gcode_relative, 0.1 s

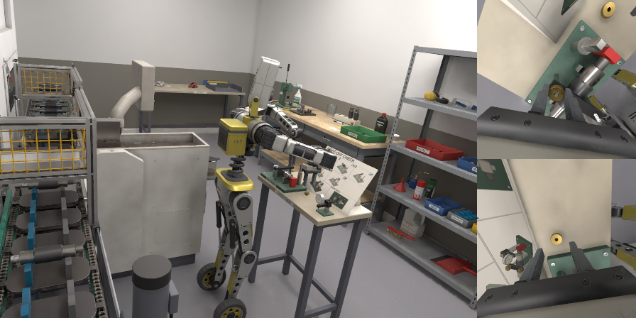R 413 -118 77, -1 -1 -100, -100 -8 1, 50. L 402 80 125, 0 -1 -100, -89 -46 0, 29. Base. Camera -808 -1735 862, 39 86 -33, 92 -38 12

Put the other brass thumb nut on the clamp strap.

T1 G91 G1 X0.2 Y-0.5 Z-6.0 A0.1 B-0.3 C0.0 S49.8
T2 G91 G1 X0.0 Y-0.2 Z0.5 A0.2 B0.1 C0.1 S18.8
